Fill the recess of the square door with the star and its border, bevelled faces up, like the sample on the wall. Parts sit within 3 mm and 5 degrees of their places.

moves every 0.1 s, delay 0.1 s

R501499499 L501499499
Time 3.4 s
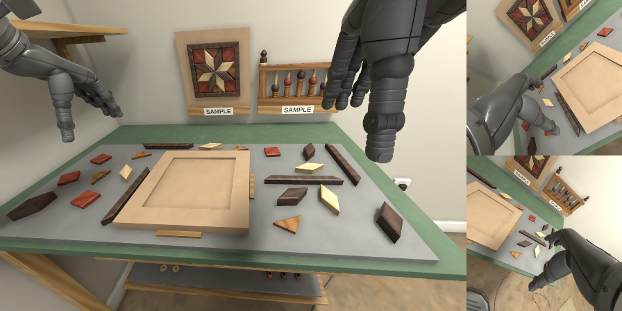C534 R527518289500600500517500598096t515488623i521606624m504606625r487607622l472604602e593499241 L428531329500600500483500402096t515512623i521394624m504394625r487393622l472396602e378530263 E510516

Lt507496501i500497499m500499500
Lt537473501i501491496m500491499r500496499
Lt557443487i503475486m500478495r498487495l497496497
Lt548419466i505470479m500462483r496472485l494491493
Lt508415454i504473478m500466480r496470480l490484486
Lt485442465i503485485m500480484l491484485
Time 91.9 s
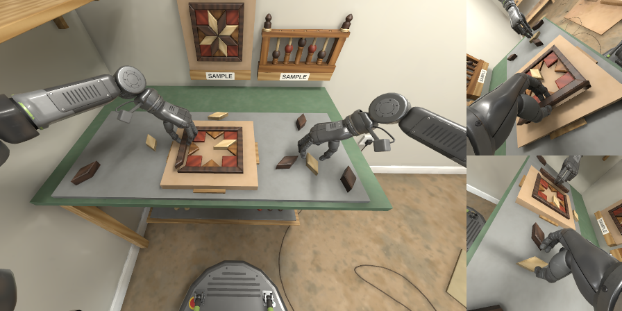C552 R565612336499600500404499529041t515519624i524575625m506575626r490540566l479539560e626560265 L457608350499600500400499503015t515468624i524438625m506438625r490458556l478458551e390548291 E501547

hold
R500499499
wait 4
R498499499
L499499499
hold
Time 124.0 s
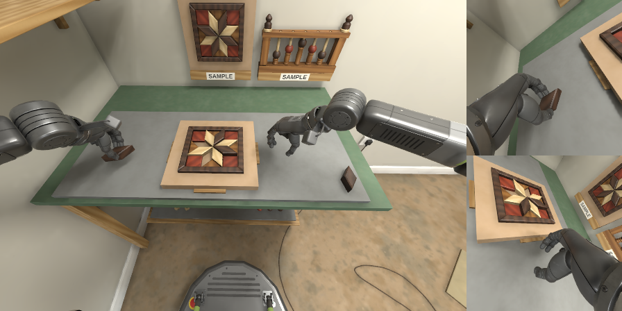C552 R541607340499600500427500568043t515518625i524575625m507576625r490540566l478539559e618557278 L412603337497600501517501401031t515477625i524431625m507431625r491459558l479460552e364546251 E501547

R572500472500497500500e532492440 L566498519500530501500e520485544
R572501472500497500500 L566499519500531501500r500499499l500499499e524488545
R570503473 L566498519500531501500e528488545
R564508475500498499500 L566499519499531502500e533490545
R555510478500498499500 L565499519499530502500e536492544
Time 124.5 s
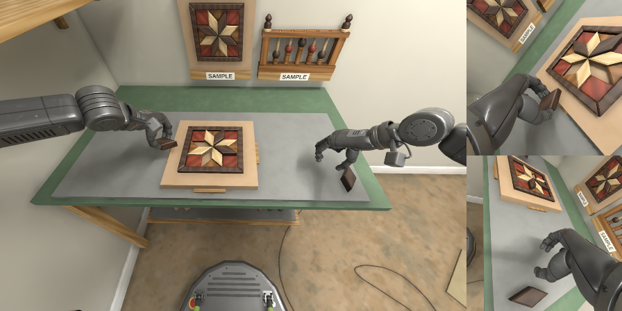C552 R576608326499600500424499565043t515518625i524575625m507576625r490540566l479539559e634553248 L445603347495600502464500407031t515476624i524431625m507431625r490458556l478458551e375538274 E501547

R539510484500498499500 L558500517499527501500e535495538
R524508491 L549500515500523501500e532499531
R510504496 L534501511500517500500e526501523
L520501506500511500500
L508499503
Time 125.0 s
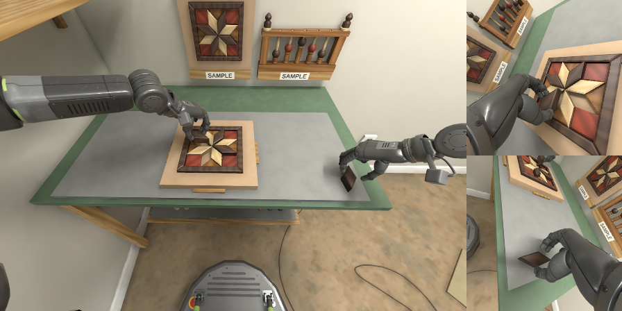C552 R591612320500600500423500564043t515518625i524575625m507576625r490540566l479539559e635552235 L469604354493600503430497429031t515476624i524431625m507431625r490458556l478458551e392536292 E501547

hold
hold
R499499499
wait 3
R498498499 L497500499
L496500499
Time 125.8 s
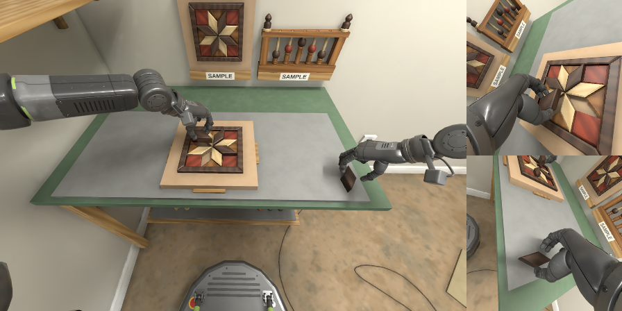C552 R591613320500600500423500564043t515518625i524575625m507576625r490540566l479539559e636552235 L471604354493600503429497430031t515476624i524431625m507431625r490458556l478458551e394536293 E501547

hold
R498499499
hold
hold
R500502500500499500500 L499503499
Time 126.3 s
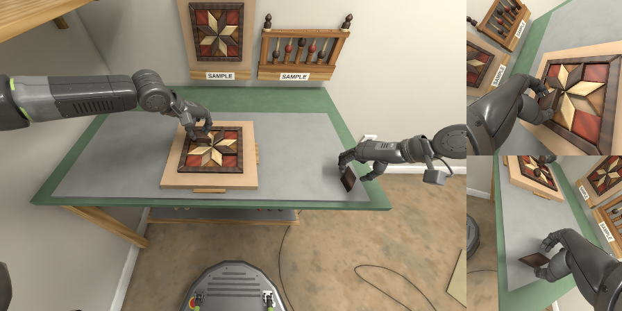C552 R590613320500600500423500564043t515518625i524575625m507576625r490540566l479539559e636552235 L470604354493600503429497430031t515476624i524431625m507431625r490458556l478458551e393537293 E501547

R500505500 L500507499
R500508499 L500510499499499500500
R499509499 L500508499
R499507499 L501505498
R498504500 L502502497
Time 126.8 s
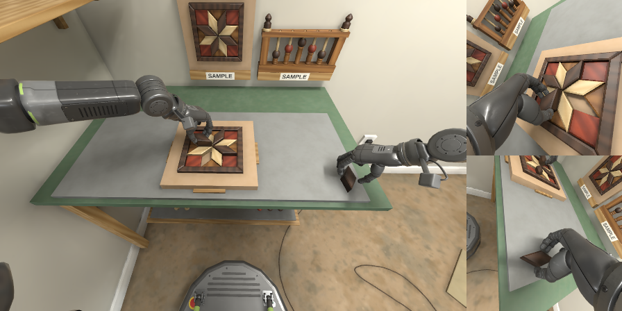C552 R591616320500600500422500563043t515518625i524575625m507576625r490540566l479539559e636553236 L470608354493600502429496429031t515476624i524431625m507431625r490458556l478458551e394538294 E501547

R499501499 L502503498500500498500
L499505499499500496500
L496506500498500495500
L494505501498500495500
L496504501499500496500
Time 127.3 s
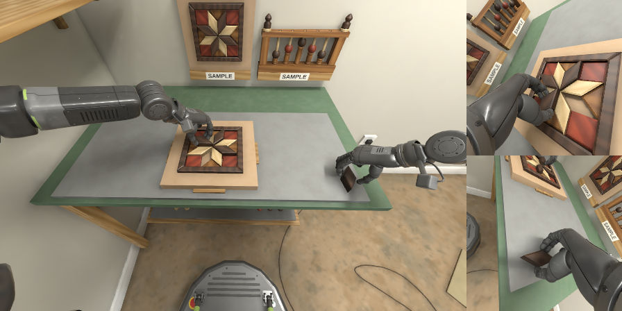C552 R591617320500600500422500563043t515518625i524575625m507576625r490540566l479539559e635553236 L471611354498600500429499429031t515476624i524431625m507431625r490458556l478458551e393540293 E501547

hold
L499499499
hold
hold
Rt500505500i500495500m500495500 Lt500496499i500502499m500502499
Lt499500500i500501500m500501500
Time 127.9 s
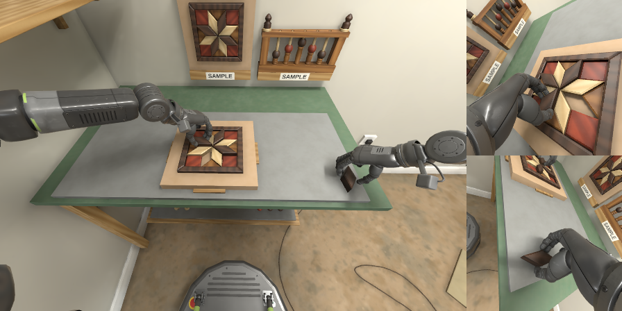C552 R591617320500600500422500563042t515518625i524575625m507576625r490540566l479539559e635553236 L470612354500600500429500429031t515476624i524431625m507431625r490458556l478458551e392542293 E501547

Rt500505500i500495500m500494500 Lt500501500i500499500m500499500
Rt500505500i500495500m500494500 L499498499t500501500i500498500m500498500
Rt499500500i500495500m500494500 L499494499t500502500i500497500m500497500
R499497499t500504499i499499500m500499499 L499488499t500502500i500497500m500497500
R499491499t501509498i499499499m500498498r500500498l500501498 L499482499t500503500i500496500m500496500r500500503l500502504
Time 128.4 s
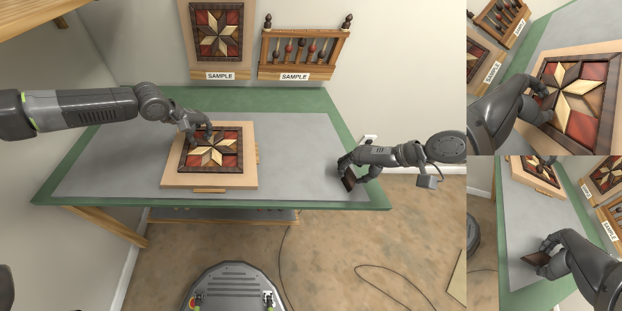C552 R591617320500600500422500563032t515521625i524568626m507568626r490540566l479539559e636553236 L470610354500600500429500429036t515479625i524428625m507428626r490458556l478458551e392542293 E501547

R499482499t501512497i499499499r500500497l501500497 L496479499r500501504l500501503e499488497
R499472499t501510498i500496499m499495499r500500497l501501497 L488482498r500502507l501502505e494490493
R498467500i500495499r500500497l501501498 L477487497l501500503
R491472501t500508499r500500497l500500498 L463494495r500500504l500500503
R482481502r500500497l500500498 L452498495r500500502l500500502
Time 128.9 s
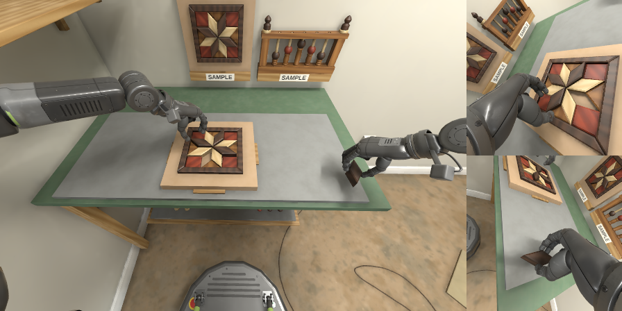C552 R590607321500600500422500563030t516524624i524570625m506569626r490540562l479540556e635552235 L464603354500600500429500429042t515481624i524425625m507424626r490460563l479460556e388539290 E501547

R467490505499501500500 L444500495r500500502
R452496507499502501500r500501497l500501498 L443500494l500500501
R439498510499502501500 L447499495r500500501l500500501e478507472
R432499511499502500500 L454500495500501501500e483504476
R430499511499502500500r499501498l500501498 L468499497e489502483
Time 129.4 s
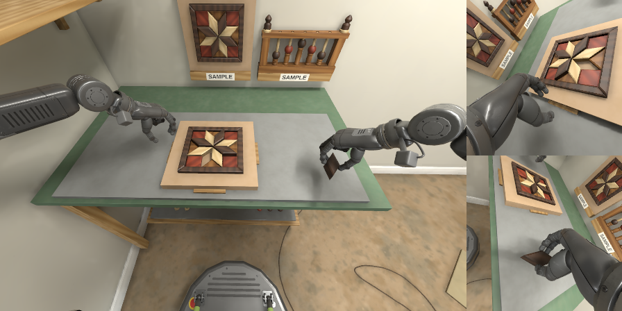C552 R569603324499600499424500565031t515523624i524569625m506569626r490541558l478541553e634552245 L438603352501600500429500429042t515482625i524425625m507424626r490460566l478460559e375543275 E501547

R430499511499502501500 L480499498
R429499511499502501500 L491499499500500500500l501501501
R429500511499502501500r500502499e465502558
R429499511499503501500 L500499499
R430498511499503501500
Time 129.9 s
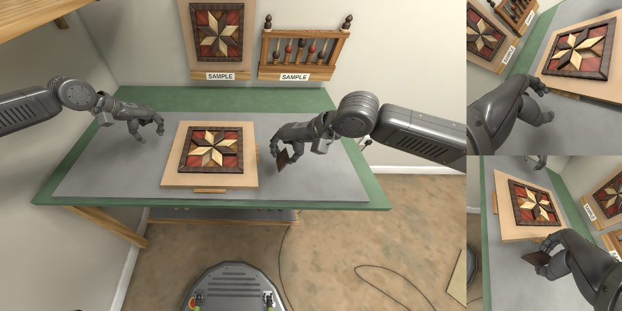C552 R533604330499600496426502567031t515523624i524569625m506569626r490543556l478542551e622555273 L431603351500600500429500430042t515482625i524425625m507424626r490460566l479461560e372544270 E501547

R429498511499502501500
R430498511499502501500e444501545
R431499510499502501500e442499539
R431499510500502501500e438499534
R438500509500502500500
